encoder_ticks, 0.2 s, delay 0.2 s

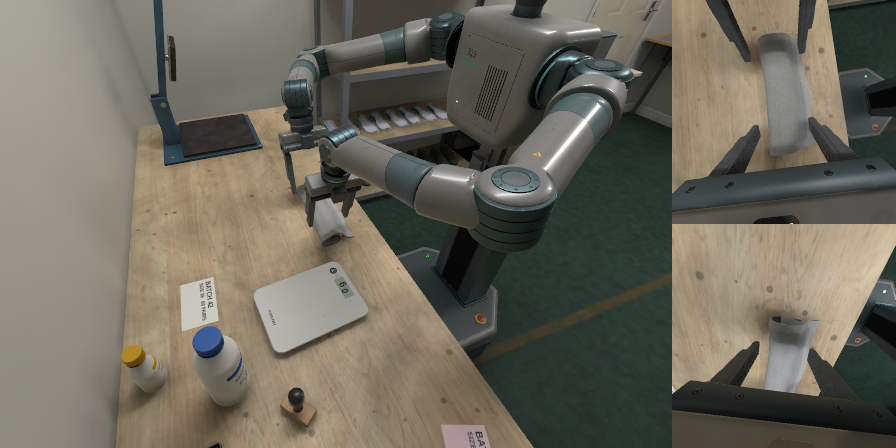R joints 71 37 -77 107 -98 81 -22, 578 -107 60, 0 28 -96, -100 1 0, 90. L joints 84 30 -95 103 -92 68 -17, 581 39 59, -1 -28 -96, -100 1 1, 90. Torso joints 777. Base. Camera 832 652 644, -30 -67 -68, -92 40 2
2861,2475,1175,3266,937,2970,1792,90,3007,2386,969,3224,1004,2826,1849,90,777,0,0,2048

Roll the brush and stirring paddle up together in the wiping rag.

2835,2473,1164,3256,910,2947,1783,90,2988,2383,948,3215,982,2799,1846,90,776,0,0,2048
